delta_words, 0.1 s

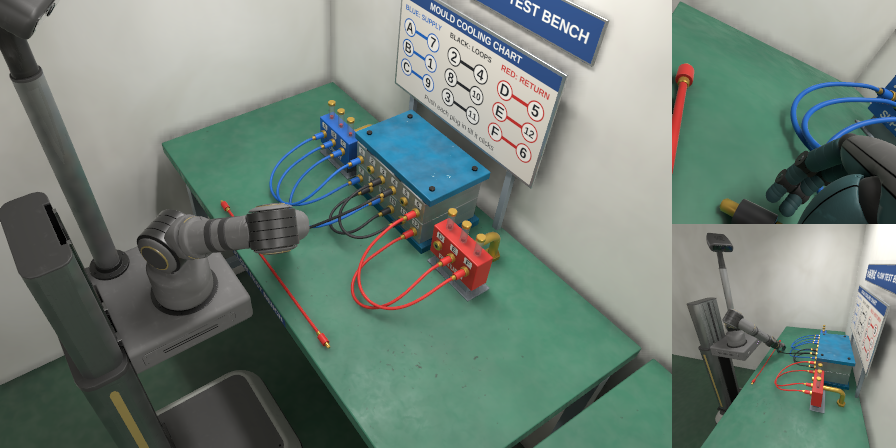R -170 1168 1098, -25 96 14, 8 -13 99, 27, tips 12 19 105, 20 59 105, 5 59 105. Base. Camera 1190, 0 72 69, 100 0 0

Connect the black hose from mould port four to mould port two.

R left 1 down 2 tipaway 0 close 1t500500500
